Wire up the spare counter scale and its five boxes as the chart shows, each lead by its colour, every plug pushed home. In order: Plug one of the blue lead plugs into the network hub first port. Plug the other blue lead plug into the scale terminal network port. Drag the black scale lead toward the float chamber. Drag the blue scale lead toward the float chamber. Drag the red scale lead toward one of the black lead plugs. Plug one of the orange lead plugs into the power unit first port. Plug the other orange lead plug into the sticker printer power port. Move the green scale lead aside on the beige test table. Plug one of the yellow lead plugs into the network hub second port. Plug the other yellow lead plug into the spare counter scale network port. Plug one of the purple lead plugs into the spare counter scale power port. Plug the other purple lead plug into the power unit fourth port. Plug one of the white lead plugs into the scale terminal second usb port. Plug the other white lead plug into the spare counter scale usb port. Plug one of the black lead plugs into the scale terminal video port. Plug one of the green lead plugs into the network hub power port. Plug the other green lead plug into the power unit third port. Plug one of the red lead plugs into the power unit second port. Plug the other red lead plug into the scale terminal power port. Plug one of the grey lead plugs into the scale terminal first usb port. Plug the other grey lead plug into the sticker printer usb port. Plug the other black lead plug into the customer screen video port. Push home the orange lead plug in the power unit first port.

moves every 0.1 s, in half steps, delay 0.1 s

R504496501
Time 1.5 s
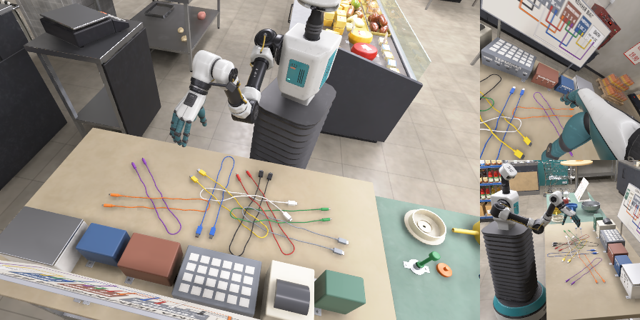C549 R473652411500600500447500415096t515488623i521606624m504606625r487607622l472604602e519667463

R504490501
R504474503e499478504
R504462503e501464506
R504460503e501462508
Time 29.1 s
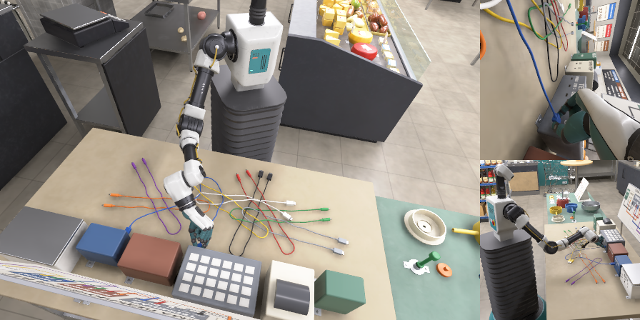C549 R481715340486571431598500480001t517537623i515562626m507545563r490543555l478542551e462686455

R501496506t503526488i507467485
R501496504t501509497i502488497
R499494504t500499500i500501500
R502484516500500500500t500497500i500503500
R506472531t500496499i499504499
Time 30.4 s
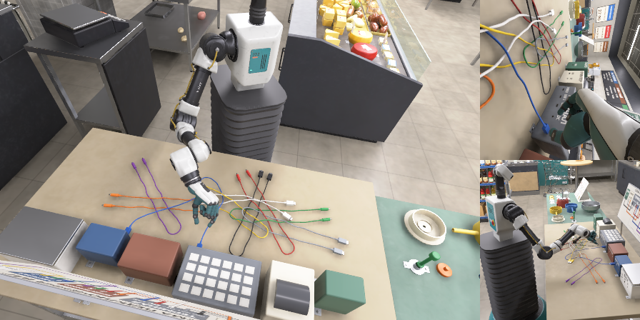C549 R484704356486571431598500480017t516525624i515569625m507543573r490541563l478539559e454690467

Rr500500502
Rt499496501i499505501r500500501
Rt499485502i499517502
Rt500473501i500528500
Rt500470498i501529497r500499501
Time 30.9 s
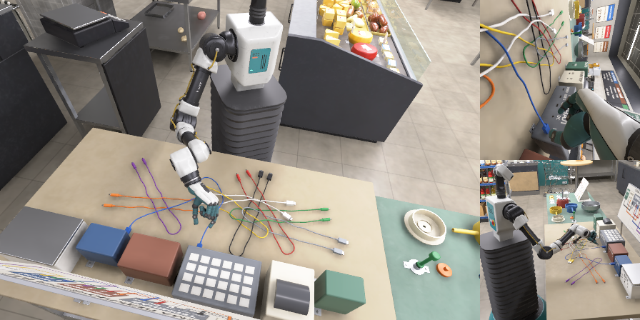C549 R484704356486571431598500480025t515519625i514576627m506543574r490541565l479539559e454690467

Rt500478496
Rt500488497
hold
Ri500501500
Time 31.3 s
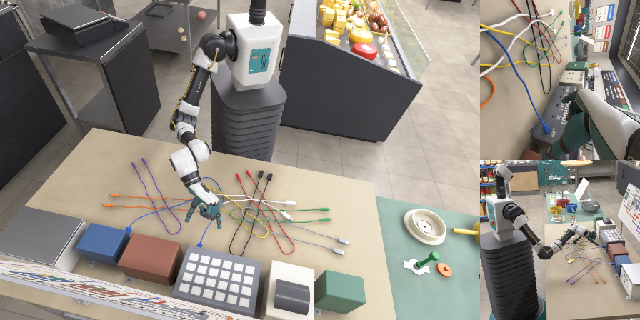C549 R484704356486571431598500480070t515489623i515605624m506543574r490540566l479539559e454690467

hold
Rt500503501i500497501
R509496505504500499500t500512502i500489502
R521498511512500498500i500488501
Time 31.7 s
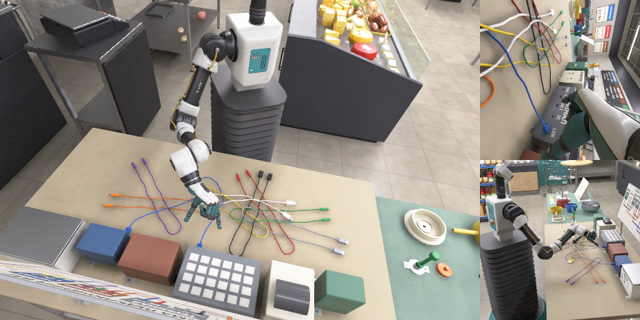C549 R485704356486572432598500480065t515491624i515600626m506543574r490540566l479539559e454690466

R544500520517500496500t500512500i500491500
R566502532519500497500t500509496i500495498
R585502540521500497500t500509491i500492489
R593504543521500497500t500512483i500489483
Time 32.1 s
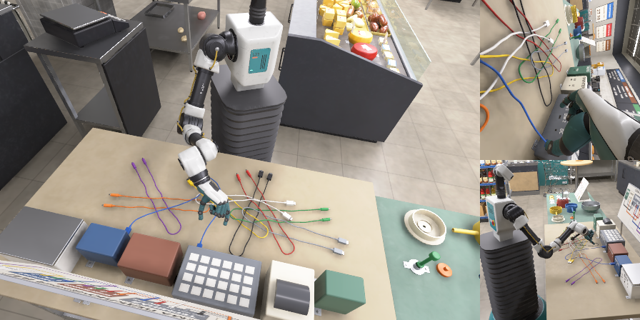C549 R497705362488580442598500480043t515507621i515587623m506543574r490540566l479539559e465693465

R591506541519500497500t501509486i501490484
R585512540519500497500t501511491i501491492
R568514532519500497500t501511497i501490498
R545514523519500497500t501510499i502488500
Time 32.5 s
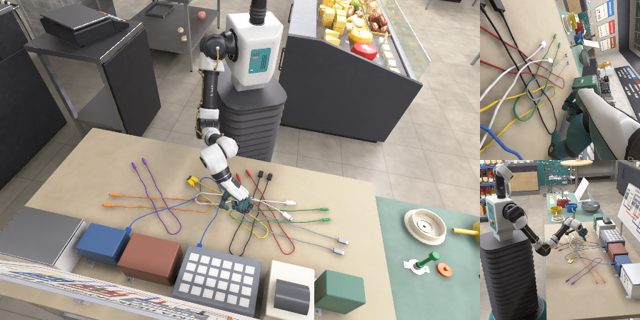C549 R513708369491587451598499480025t516519607i516575608m506543574r490540566l479539559e480696466

R524510514514500498500t501509499i502488500
Ri501494500
Rt500504500i500496500
Ri500498499
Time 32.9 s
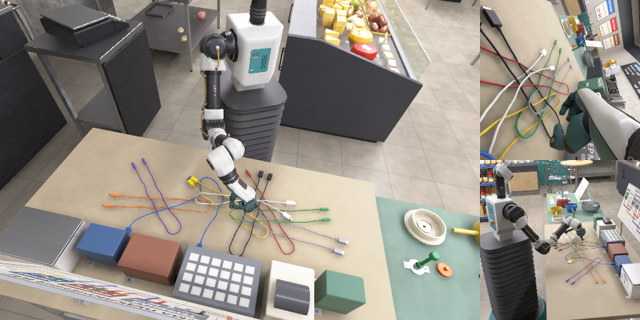C549 R517710371492591459598500480009t518529606i518563608m506543574r490540566l479539559e486696465

Rt500500498i501492496m501500499r500500499l500500499
Rt500502500i500499500m500500501r500501500l500500501
Rt500503499i500497499m500501500l501500500
R502498502504500499500t500501501i499503502m500501501r500500501l500500501
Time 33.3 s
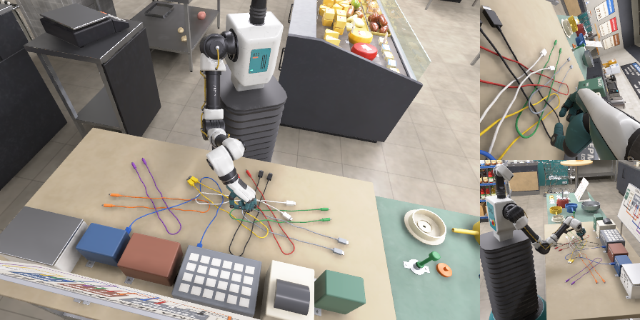C549 R517710371492591459598500480004t517532606i518559607m506543574r490541566l479539560e486696465

R501500504510500497500t500502499i500498499r500500499l500500499
R501506506514500498500t500501501i499502501r500499500l501500500
R503512510516500498500i500501500l501500500
R504516515517500496500
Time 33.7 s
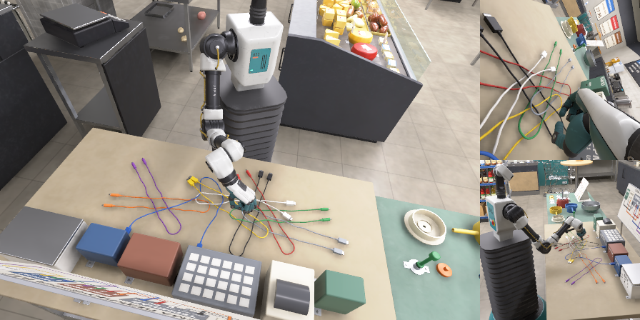C549 R517712372493594466598500480003t517533606i518560607m506544574r490540566l479539559e485695463

R504518515517500496500
R504524515517500496500
R504526515517500496500
R504532517512500498500
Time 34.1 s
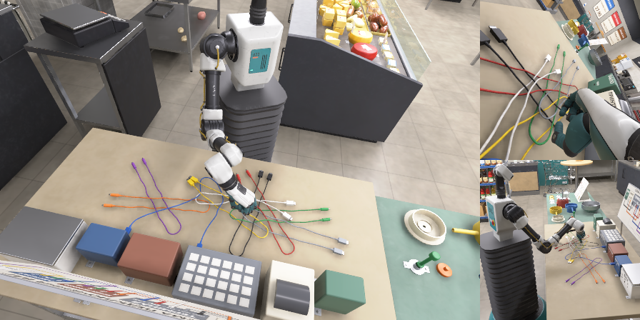C549 R518718376496598479598500480004t517534607i518560607m506544574r490540566l479539560e485694462

R502534514508500499500
R502534512
R503526508
R501516506
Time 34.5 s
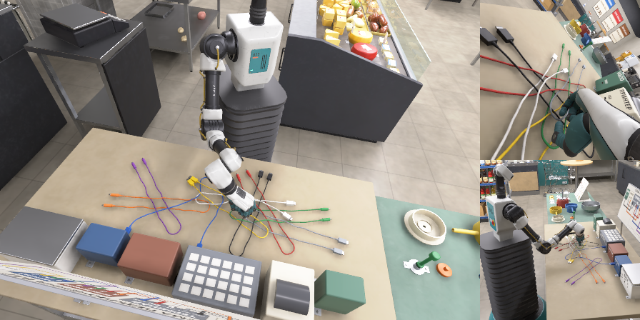C549 R519725378496598483598500480004t517534607i518560607m506544574r490540566l479539560e485695464

hold
hold
R502496502t500503499i500497500
Rt500504500i500496501
Rt500504500i500495501
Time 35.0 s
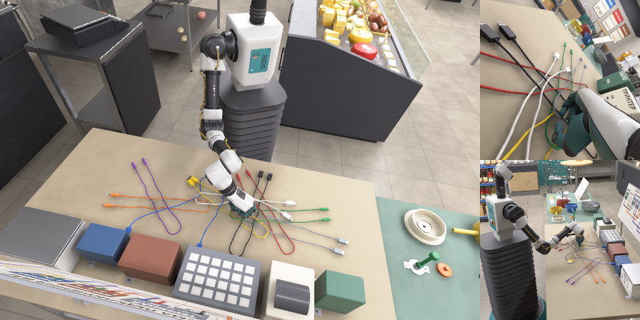C549 R518726378496598483598500480003t517534607i518560608m506544574r490540566l479539560e485695464

Ri500495500
Rt500502500i501494499
Ri501494499
Rt500503500i501494499
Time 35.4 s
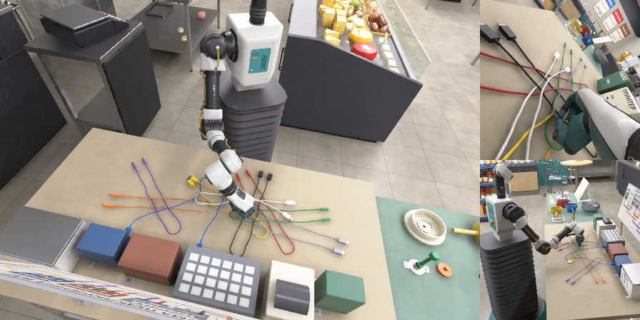C549 R519726378496598483598500480000t517538607i519554609m506544574r490540566l479539560e485695464

Rt500505499i501494498
Ri500498499
Rt500503498i501496497r500501499
Rt500506496i501493495m500500497r500501498l500501498
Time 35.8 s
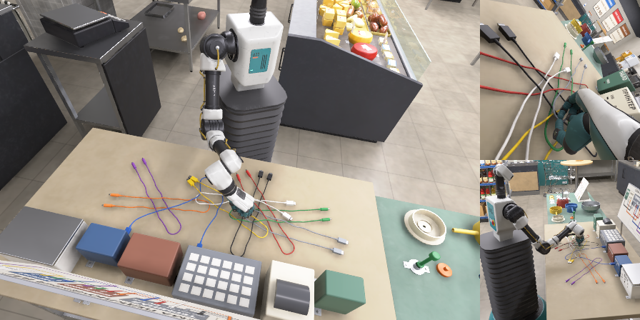C549 R519726378496598483598500480000t517539608i519553610m506544574r490540566l479539560e485695464

Rt501508495i502491494r500500497l500500497
Rm500500497r500500497
Rm500500497r500500497l501500497
Rm500500497r500500497
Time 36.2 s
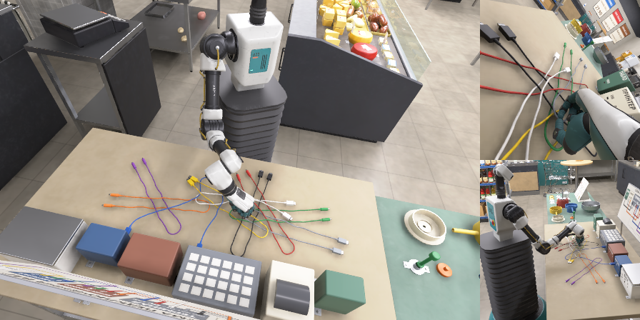C549 R519726378496598483598500480000t518539607i520552609m506544571r490540563l479539557e485695464

Rm500500497r500500497l501501498
Rm500500497r500500497l500500498
Rm500500497l500500498
R497488504m500500497r500501497l500500498
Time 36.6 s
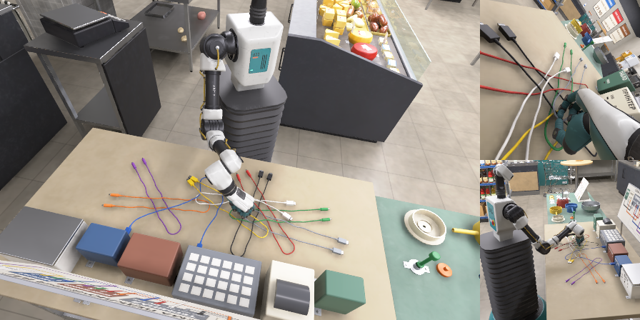C549 R519726378496598483598500480000t519539607i521552609m506544567r490540560l479540554e485695464

R491480505m500500497l500501498
R481472505
R473472506m500501498r499501499l500501499
R471472508l500501499
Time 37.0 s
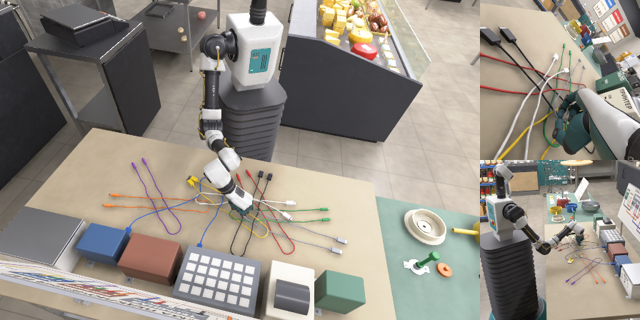C549 R516722379496598482598500480000t519539607i521552609m506544564r490541557l479541552e481695464

R471476508r500501499
R481484507r500502499
R491492505
hold
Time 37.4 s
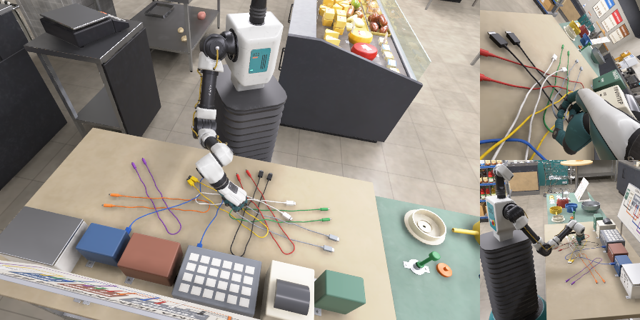C549 R511719380496598482598500480000t519539607i521552609m506545563r490542556l478541551e476695464

hold
R485486504498500498500
R469474508497500495500
R456466510495500495500
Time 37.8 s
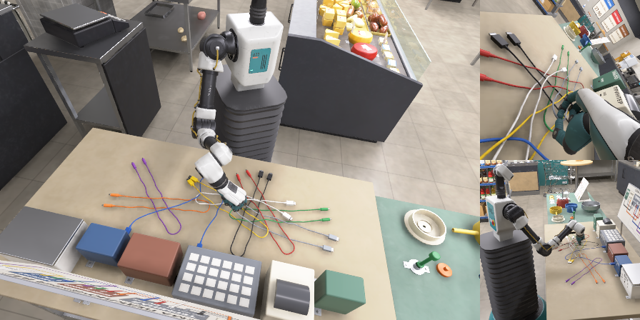C549 R509717380497598482598499480000t519539607i521552609m506545563r490543556l478541551e471694465

R454462512495500495500
R456460512495500493500
R458456512493500493500
R460452511493500493500
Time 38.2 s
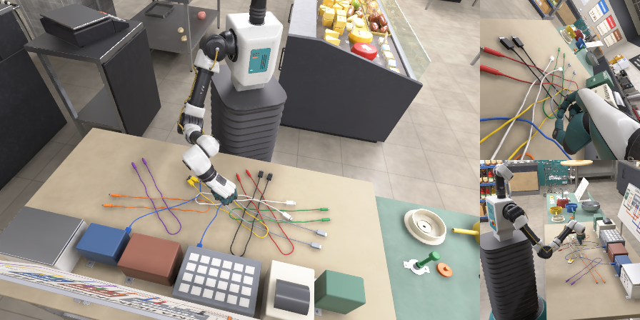C549 R499710382501598478598494480000t519539607i521552609m506545563r490543556l478541551e454690467

R462448509493500491500
R471446508493500491500
R475442507493500489500
R481438505493502489500
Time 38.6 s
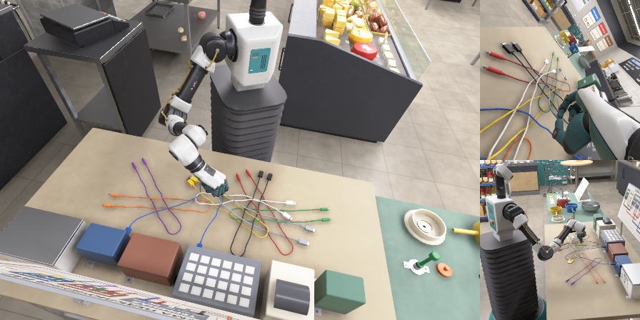C549 R492700383507596473597488480000t519539607i521552609m506545563r490543556l478541551e437681469

R485436504491502489500
R491438505491500489500
R493438505493500489500
R497436504493502489500
